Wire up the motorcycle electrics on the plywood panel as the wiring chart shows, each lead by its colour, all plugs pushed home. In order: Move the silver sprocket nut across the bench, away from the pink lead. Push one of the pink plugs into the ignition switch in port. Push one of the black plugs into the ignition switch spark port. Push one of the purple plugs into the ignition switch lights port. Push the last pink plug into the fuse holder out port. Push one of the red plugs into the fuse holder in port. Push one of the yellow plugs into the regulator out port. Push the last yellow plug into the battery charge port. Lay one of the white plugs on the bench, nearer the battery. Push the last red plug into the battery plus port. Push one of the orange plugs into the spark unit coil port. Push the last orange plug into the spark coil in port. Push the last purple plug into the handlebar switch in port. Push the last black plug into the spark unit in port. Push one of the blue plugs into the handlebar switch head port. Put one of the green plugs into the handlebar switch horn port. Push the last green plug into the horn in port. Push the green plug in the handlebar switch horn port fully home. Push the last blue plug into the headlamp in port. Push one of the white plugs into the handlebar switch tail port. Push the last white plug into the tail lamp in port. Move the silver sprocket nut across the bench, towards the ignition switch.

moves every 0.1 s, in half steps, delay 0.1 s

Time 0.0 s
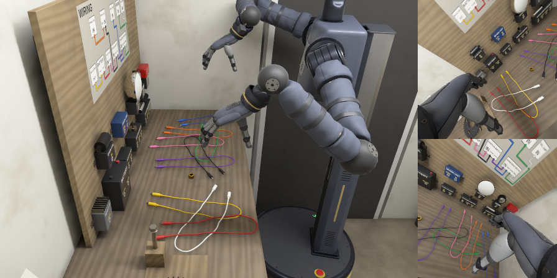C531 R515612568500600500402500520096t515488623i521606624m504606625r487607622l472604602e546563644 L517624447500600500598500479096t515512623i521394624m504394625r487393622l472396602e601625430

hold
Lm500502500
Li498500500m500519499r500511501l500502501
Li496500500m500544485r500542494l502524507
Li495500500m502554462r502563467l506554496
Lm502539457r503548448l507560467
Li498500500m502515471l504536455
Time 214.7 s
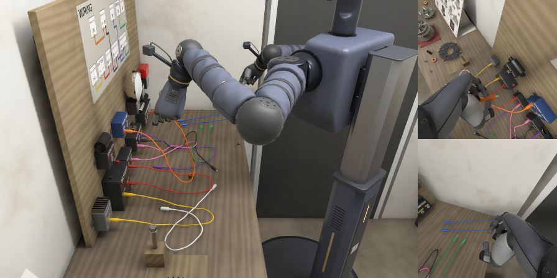C531 R539646605449584484499518598011t517529607i517566608m507543574r490540566l478539560e634613624 L465621469464574557517445582001t518465606i519444608m507455562r490457556l478458551e528581396

L469598491479474502500t501491496i502508495e443492525
L470590498485480500500t501490495i502509494e443518525
Re500498500 L470580499491488500500t501489495i501511494e458558521
L465566500493492501500e467564520
L457554498e469534519
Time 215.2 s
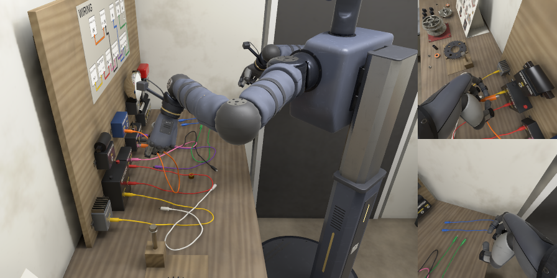C531 R539646605449584484499518598011t517529607i517566608m507543574r490540566l478539560e634612624 L456645466454580540501456590001t518466606i521444608m507455562r490457556l478458551e516590402

L452540498t502489494e471508520
L458522501
L467508501
L476502500i499510494
L485500500t502493496i498506496
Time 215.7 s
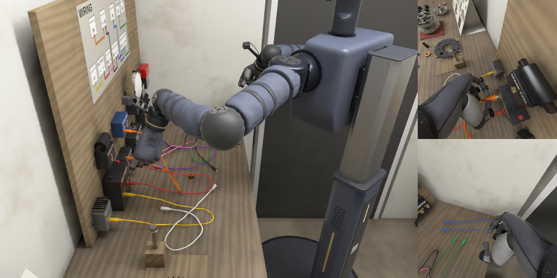C531 R539646605449584484499518598011t517529607i517566608m507543574r490540566l478539560e634612624 L445653465454580538500457590001t518466607i521445608m507455562r490457556l478458551e510590406

L494500499t502495497i499504497
hold
hold
hold
hold
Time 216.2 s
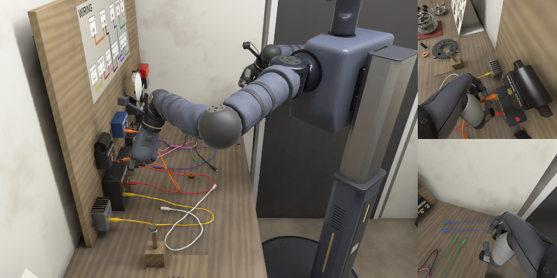C531 R539646605449584484499518598011t517529607i517566608m507543574r490540566l478539560e634612624 L443653465454580538500457590001t519466606i519444607m507455562r490457556l478458551e510590406

L491498500
L482496501501502498500
L479496504
L481498503498502499500
L484498502
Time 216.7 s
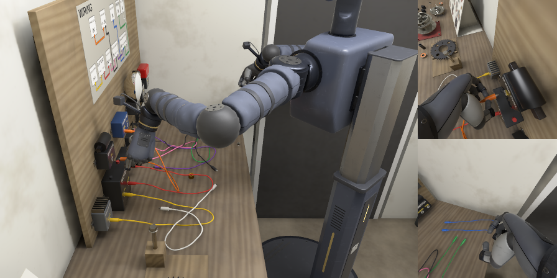C531 R539646605449584484499518598011t517529607i517566608m507543574r490540566l478539560e634612624 L440653466455580539501457590001t519466606i519444607m507455562r490457556l478458551e507590408

L487498499
L491500500
L493500501
L494500499
L496500500
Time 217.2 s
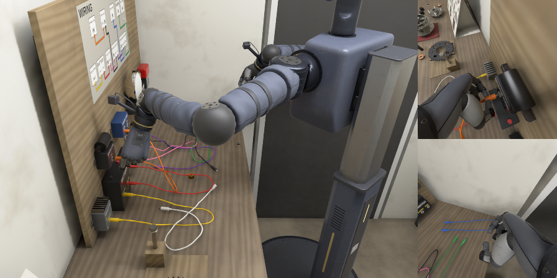C531 R539646605449584484499518598011t517529607i517566608m507543574r490540566l478539560e634612624 L437653466455581538501458591001t519466606i519444607m507455562r490457556l478458551e506590409

L496500500
L496500500t500495498i501505497
L496500500t500494498i501506497
L496500500t500493497i501508496
Lt501491496i502509495
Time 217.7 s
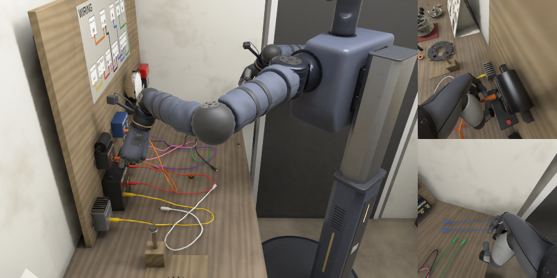C531 R539646605449584484499518598011t517529607i517566608m507543574r490540566l478539560e634612624 L436653465455581538501458591001t518465606i519444607m507455562r490457556l478458551e506590409

Li502510495
Lt502489495i502511494
hold
hold
L495498502t502484491i503515490m500500501
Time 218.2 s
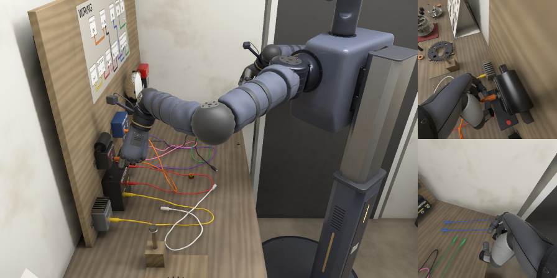C531 R539646605449584484499518598011t517529607i517566608m507543574r490540566l478539560e634612624 L436653465455581538501458591001t518465606i519444608m507455562r490457556l478458551e506590409

L492498503t503481489i504518488
L488498503t503480488i504519486
L483498503
L479498504m500500499
L477498503
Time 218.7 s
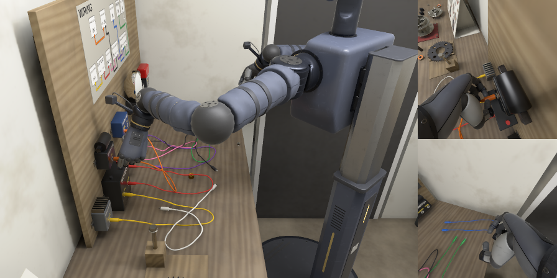C531 R539646604449584484499518598011t517529607i517566608m507543574r490540566l478539560e634612624 L435652465455581538501458591000t517464606i519444608m507455563r490457556l478458551e505589410

L474498504
L474498504
L477498503
hold
L483498503
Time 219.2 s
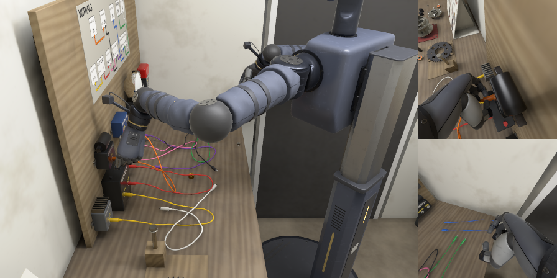C531 R540646605448584484499518598011t517529607i517566608m507543574r490540566l478539560e634612624 L433652465456581538501458591000t515464605i518443608m507455562r490457556l478458551e504589411

L490500502
L497500503
L501500503
L504500502
L505498502
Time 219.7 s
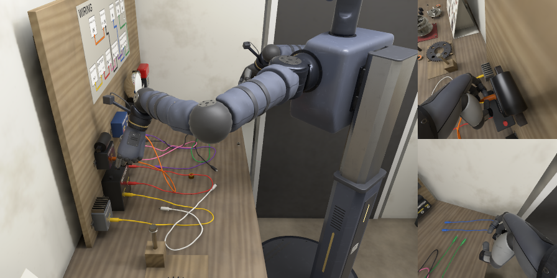C531 R539646605449584484499518598011t517529607i517566608m507543574r490540566l478539560e634612624 L434653466455581538501458591000t516464605i519444608m507455562r490457556l478458551e504589410

Lt503482490i504518488
L504498502t502486492i503516490
Lt502484490i504517489
Lt502482489i504519487
Lt503481488i505520486
hold
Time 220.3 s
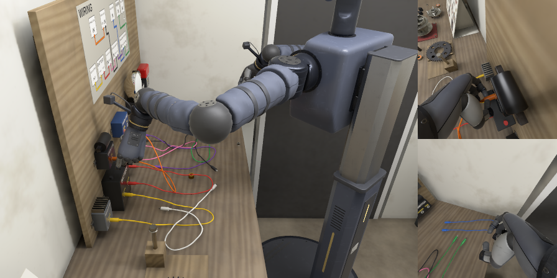C531 R539646605449584484499518598011t517529607i517566608m507543574r490540566l478539560e634612624 L434653466455581538501458591000t517464606i518444608m507455562r490457556l478458551e505589410

Lt502485491i504515490
Lt500495497i501506497
Lt500501500i500499500
Lt500502500i500498500
Lt500503501i500497500
Lt500504500i500496499
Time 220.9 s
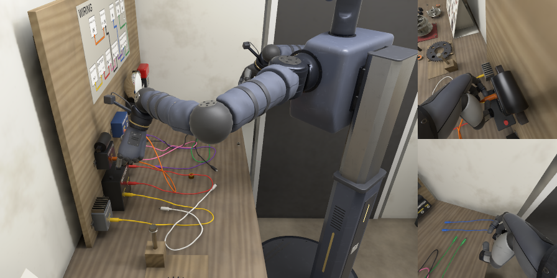C531 R539646605449584484499518598011t517529607i517566608m507543574r490540566l478539560e634612624 L434652466455581538501458591003t517466606i518441609m507455562r490457556l478458551e505589410

Lt500506500i499492499m500501505r500502504l501502503
Lt500503500i499494500m500502507r500501504l500501503
Li499497500m500501508r500502507l500501504
Lm500500506
Li500501500m500500504r500500503
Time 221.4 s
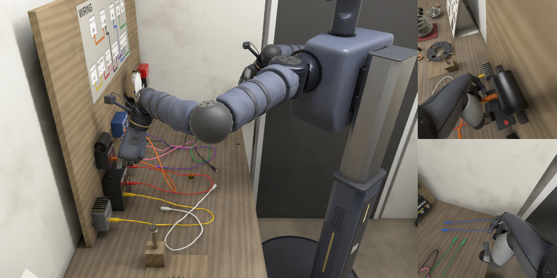C531 R539646605449584484499518598011t517529607i517566608m507543574r490540566l478539560e634612624 L434652466455581538501458591011t517471606i517434608m507457571r490460563l478460555e505589410

Lm500500503r500500502l501502503
Lr500500502
Ll501501503
L503498499r500500501
L511490496
L519482491
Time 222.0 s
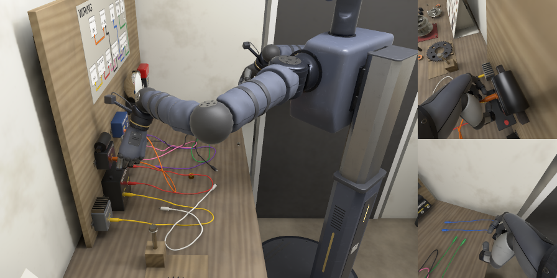C531 R539646605449584484499518598011t517529607i517566608m507543574r490540566l478539560e634612624 L435652466455581538501458591010t517471606i517435608m507457574r490460566l479461559e506589409

L531476490500502500500
L542474495500506500500e533512475
L545478503497518501500
L543486513495530502500
L538490519495536502500
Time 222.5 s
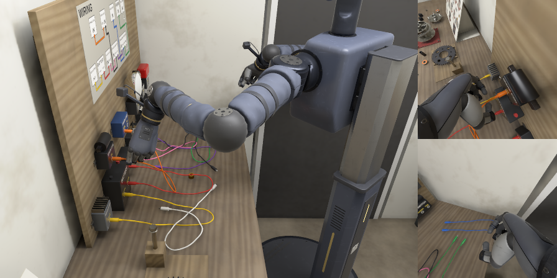C531 R539646605449584484499518598011t517529607i517566608m507543574r490540566l478539560e634612624 L445646465458581541510459591010t517471606i517435608m507457574r490460566l479461559e512591404

L531490525495536502500
L525492527495536502500
L522492530497536503500
L520492533497536503500
L519494535496536505500
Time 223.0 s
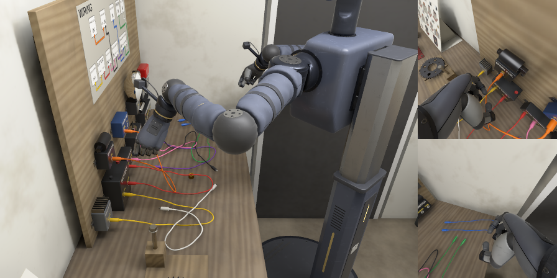C531 R539646605449584484499518598011t517529607i517566608m507543574r490540566l478539560e634612624 L453644473472582549542464583010t517471606i517435608m507457574r490460566l479461559e517590401

L518496539496536505500
L517496540498536505500e500504500
L515494544498536505500e494506504
L514496548498536505500
L512496551498536504500
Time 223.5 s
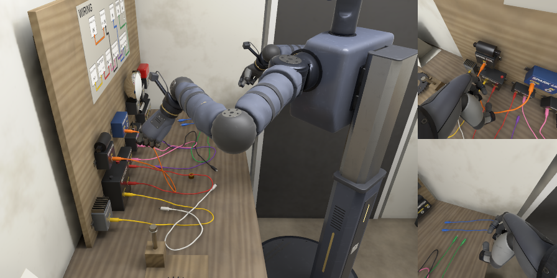C531 R539646605449584484499518598011t517529607i517566608m507543574r490540566l478539560e634612624 L458642486487583554572470563010t517471606i517435608m507457574r490460566l479461559e516590402

L511496553498536504500
L510496557499536506500
L510498561499536506500
L509498568499536506500
L508498574499536506500
